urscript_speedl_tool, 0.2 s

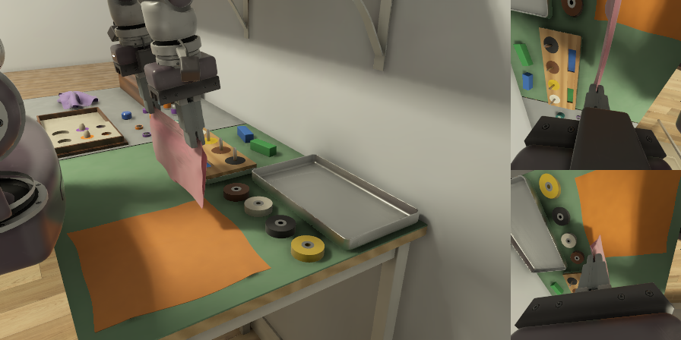R -98 234 617, 10 99 8, -86 12 -49, 2. L -205 234 797, 9 99 7, -86 11 -51, 2. Base. Camera 398, 0 43 90, 100 1 0

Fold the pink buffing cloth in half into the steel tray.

speedl(in_tool([0.208, -0.127, 0.013, 0.18, 0.01, -0.05]), a=5) # right
rq_move(251) # right
speedl(in_tool([0.207, -0.117, 0.014, 0.17, 0.00, -0.01]), a=5) # left
rq_move(250) # left
set_base([0.000, 0.000, 0.00])
